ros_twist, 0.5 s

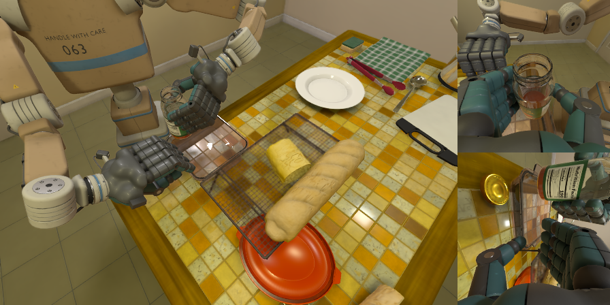R 572 175 102, -35 79 -50, -20 46 86, 31, tips 0 -30 181, 43 26 183, 14 26 183, -14 26 183, -43 26 183. L 422 220 156, 24 -86 -44, -96 -27 1, 67, tips 0 48 180, 43 -45 184, 14 -45 184, -14 -45 184, -43 -45 184. Camera 911 241 588, -56 14 -81, 30 95 -4

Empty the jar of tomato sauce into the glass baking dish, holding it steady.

right_twist: {linear: {x: -0.025, y: 0.022, z: -0.055}, angular: {x: 0.00, y: 0.00, z: 0.06}}
right_gripper: {position: 0.031}
right_thumb: {thumb_x: 0.000, thumb_y: 0.000, thumb_z: 0.000}
right_index: {index_x: 0.000, index_y: 0.000, index_z: 0.000}
right_middle: {middle_x: 0.000, middle_y: 0.000, middle_z: 0.000}
right_ring: {ring_x: 0.000, ring_y: 0.000, ring_z: 0.000}
right_little: {little_x: 0.000, little_y: 0.000, little_z: 0.000}
left_twist: {linear: {x: 0.000, y: 0.000, z: 0.000}, angular: {x: 0.00, y: 0.00, z: 0.00}}
left_gripper: {position: 0.052}
left_thumb: {thumb_x: 0.000, thumb_y: 0.000, thumb_z: 0.000}
left_index: {index_x: 0.000, index_y: 0.000, index_z: 0.000}
left_middle: {middle_x: 0.000, middle_y: 0.000, middle_z: 0.000}
left_ring: {ring_x: 0.000, ring_y: 0.000, ring_z: 0.000}
left_little: {little_x: 0.000, little_y: 0.000, little_z: 0.000}
